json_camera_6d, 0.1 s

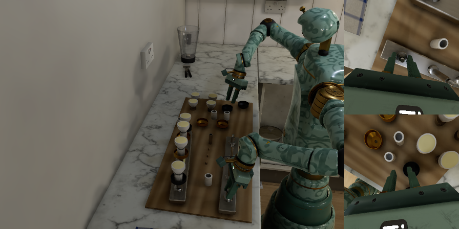R 298 -76 1740, -23 91 34, -56 -41 72, 30. L 200 273 1206, -28 83 49, 0 -51 86, 30. Base. Camera 1821, -1 -86 -51
{"right": {"position": [0.298, -0.076, 1.740], "rotation": [-0.796, 0.021, -0.604, -0.557, -0.414, 0.720], "gripper": 0.030}, "left": {"position": [0.200, 0.273, 1.206], "rotation": [-0.960, -0.239, -0.145, -0.002, -0.511, 0.860], "gripper": 0.030}, "base": [0.000, 0.000, 0.000]}

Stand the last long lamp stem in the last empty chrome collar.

{"right": {"position": [0.282, -0.062, 1.712], "rotation": [-0.796, 0.021, -0.605, -0.558, -0.413, 0.720], "gripper": 0.032}, "left": {"position": [0.198, 0.249, 1.195], "rotation": [-0.963, -0.249, -0.101, 0.041, -0.509, 0.860], "gripper": 0.030}, "base": [0.000, 0.000, 0.000]}
